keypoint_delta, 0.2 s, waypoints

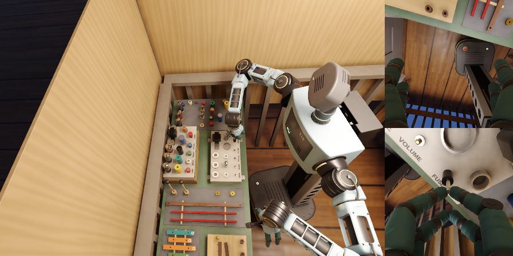R 105 1247 696, 13 98 16, -76 0 64, 0, tips 19 -9 131, 19 8 132, -19 6 130, -19 -6 130. L 168 1056 167, 0 100 0, -19 0 98, 112, tips 19 66 131, 19 -66 131, -19 -66 131, -19 66 131. Base. Camera 2176, -10 85 51, 99 12 0

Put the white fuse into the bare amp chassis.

R500506500497500503504500498t500508497i500486493m500490495r500511494 L500500500 B500500500
